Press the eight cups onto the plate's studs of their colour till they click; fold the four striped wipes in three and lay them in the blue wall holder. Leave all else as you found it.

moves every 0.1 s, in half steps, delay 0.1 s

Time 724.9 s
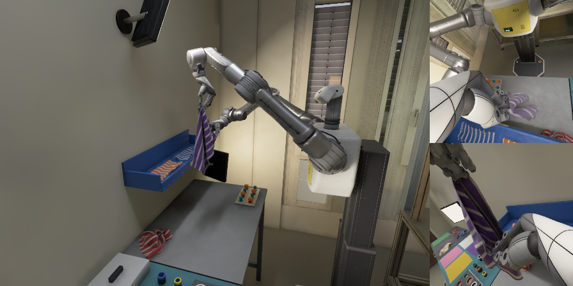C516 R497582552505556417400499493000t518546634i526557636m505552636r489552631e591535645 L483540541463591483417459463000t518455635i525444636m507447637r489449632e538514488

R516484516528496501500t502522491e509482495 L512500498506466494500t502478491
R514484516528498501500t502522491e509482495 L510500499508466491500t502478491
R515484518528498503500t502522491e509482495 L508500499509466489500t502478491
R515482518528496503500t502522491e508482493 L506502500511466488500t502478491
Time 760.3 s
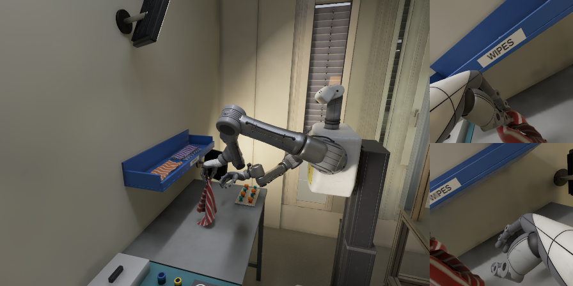C516 R512668590433544440433500574028t515529634i525572635m506573635r488573631e637649647 L487644561479598503597521487000t516462636i526448635m506446637r489449631e518545485

R500502494499504503500 L501482497500478500500t503472489
R499502492 L501484497500480500500t503472489e511490526
R499502492499502503500 L501486497498480501500t503472489
R500500494499502503500 L501486496500482500500t503472489
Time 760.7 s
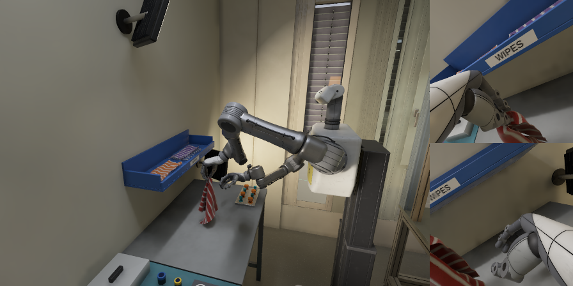C516 R512669589431542441435500576028t515529634i525572635m506573635r488573631e638653643 L487641561479598500598521502000t516462636i526448635m506446637r489449631e520543490

L501490497500488500500t503472489
R501500496498502501500 L501492497500492500500t503472489
Lt503472489
Lt503472489
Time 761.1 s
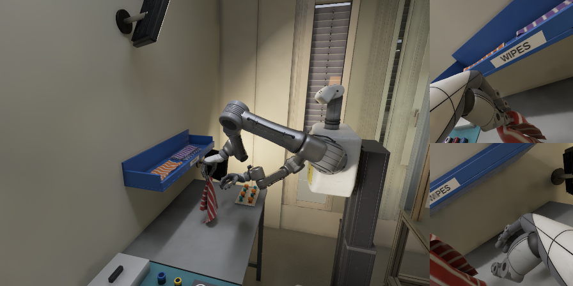C516 R511669589430541441435500576028t515529634i525572635m506573635r488573631e638654641 L487639561480598498597521512000t516462636i526448635m506446637r489449631e521542493

Lt503472489
Lt503472489
Lt503472489
Lt503472489
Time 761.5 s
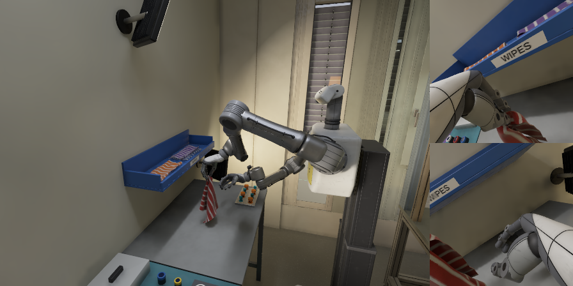C516 R511669589430541441436500577028t515529634i525572635m506573635r488573631e639655641 L487639561480598498597521512000t516462636i526448635m506446637r489449631e521542493

Lt503472489
Lt503472489
R501496497t500501500m500499500r500499500 L503498495t503472489
R501488497500498500500t500503499r500498500 L505488496t503472489
R502476499501496502500t501509498i499496499m500498499 L508472497t503472489
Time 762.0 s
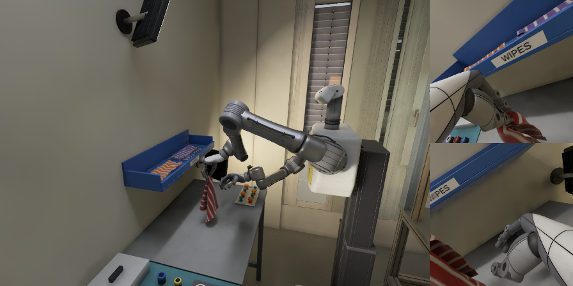C516 R511669589430541441436500577027t515529634i525572635m506572635r488573631e639655641 L487639561480598498597521512000t516462636i526448635m506446637r489449631e521542493

R504460499499494503500t500501500i500499500m500499500 L512454498t503472489
R504448499499492503500t500504500i500498500m500499500 L516444497t503472489e514462491
R502442499499490503500t499496501i500501501m500500501r500501500 L518436496t503472489e518458492
R503442501499490503500 L516434497t503472489e520458489
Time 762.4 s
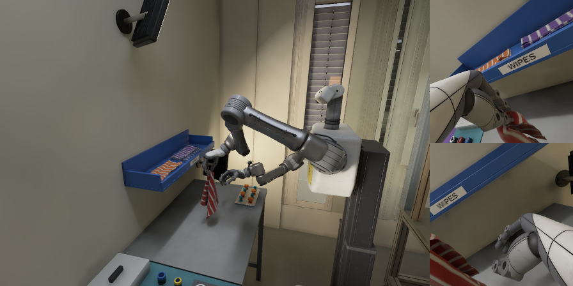C516 R512661589432539438432500573020t516534634i525570635m506571635r489571631e638651645 L489630561479598498597521512000t516462636i526448635m506446637r489449631e523536491

R500442500497490503500 L514434497t503472489e519462487
R498442501497490503500 L514434497t503472489e517464488
R497440499497490503500r500499500 L511434496t503472489e517464488
R497442497497490503500 L509434497t503472489e519464487
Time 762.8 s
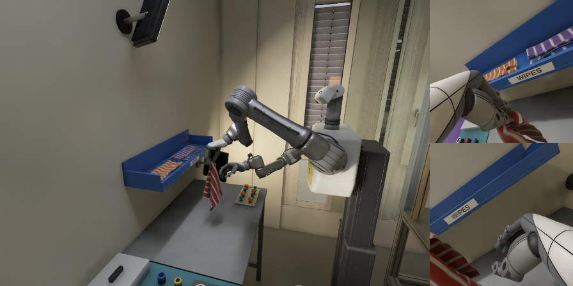C516 R511649590436537432427500568024t515531634i525571636m506571636r488572631e635642652 L492616561479598498597521512000t516462636i526448635m506446637r489449631e527527488

R494442496497490503500 L510434499t503472489e520468489
R493444498497490503500 L508434497t503472489e520470489
R492444496497490503500 L506434498t503472489e520470489
R490444495495490504500 L504434499t503472489
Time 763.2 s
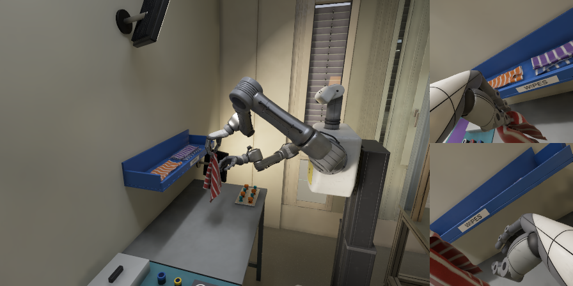C516 R510637589441534427422500563024t515530634i525571636m506571636r488571631e632634657 L494603561479598498597521512000t516462636i526448635m506446637r489449631e532520485

R490442495495490504500 L504434499t503472489
R490444495495490504500 L504432499498502501500t503472489
R489444493495490504500 L504434499t503472489
R487444494494490502500 L504434499500500500500t503472489e521476493
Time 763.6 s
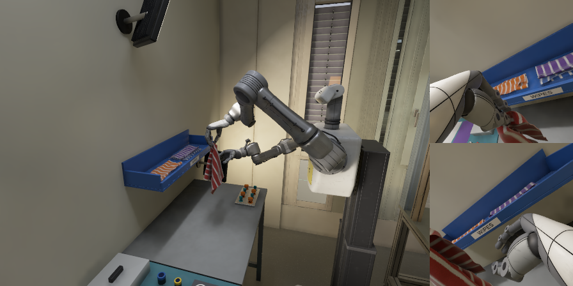C516 R508626588445529421418501557024t515530634i525571636m506571636r488571631e628626661 L494589562479598497597521511000t516462636i526448635m506446637r489449631e536514482

R487442494494490502500 L503434497t503472489e521476493
R488442496497490503500 L504432499t503472489e519478494
R489444493495490504500 L504434499t503472489e517482494
R489444493495490504500 L504434499t503472489e518484496
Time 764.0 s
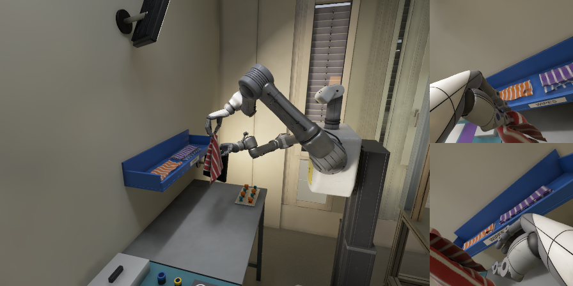C516 R505614587451525417414501551024t515530634i525571636m506571636r489571631e624617664 L494576562480598498597521512000t516462636i526448635m506446637r489449631e540508479

R487446494495490504500 L503434497t503472489e516484497
R487444494495490504500 L504432499t503472489e516484499
R487444494495492504500 L504434499t503472489
R490444495497492503500 L504434499t503472489
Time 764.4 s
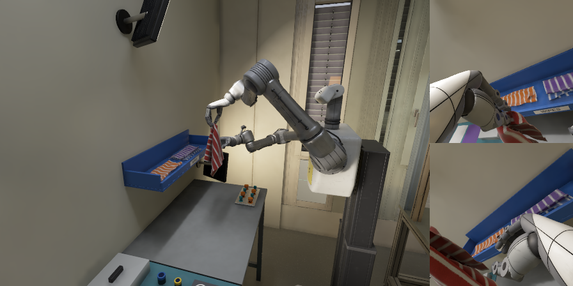C516 R502603586457521412410501544024t515530634i525571636m506571636r489571631e620609666 L495563563480598497597521512000t516462636i526448635m506446637r489449631e544504478

R490444495497490503500 L503434497t503472489
R489444493495490504500 L503434497t503472489
R489448493494490502500 L504438499t503472489
R489454493496492501500 L506446498t503472489e516490509
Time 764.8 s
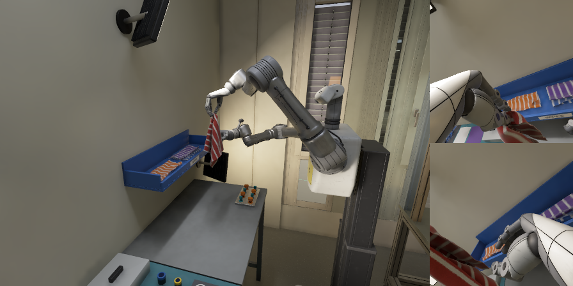C516 R500592585462517409408500538024t515530634i525571636m506571636r489571631e616601667 L495549563480598497597520512000t516462636i526448635m506446637r489449631e548501478

R492464496497494503500 L503458497t503472489e513490508
R497474497499496503500 L503470497501500502500t503472489
R499484496 L503482497t503472489
Lt503472489
